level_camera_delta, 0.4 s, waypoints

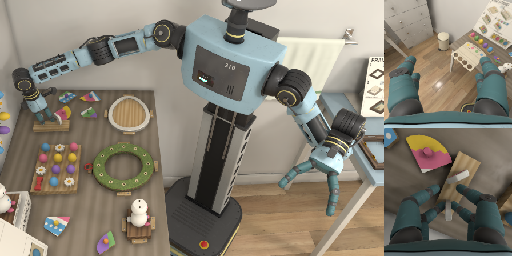R -480 1063 1102, 19 97 14, 58 0 -82, 29, tips 18 -22 131, 19 22 131, -19 10 129, -19 -10 129. L 379 708 535, -47 57 -67, -82 -1 57, 112, tips 19 66 131, 19 -66 131, -19 -66 131, -19 66 131. Base. Camera 1110, 8 69 72, 99 -12 0

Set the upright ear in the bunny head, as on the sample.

R505454496500513500500t500501499i500500500m500481490r500518490 L500500500500500500500 B500500500
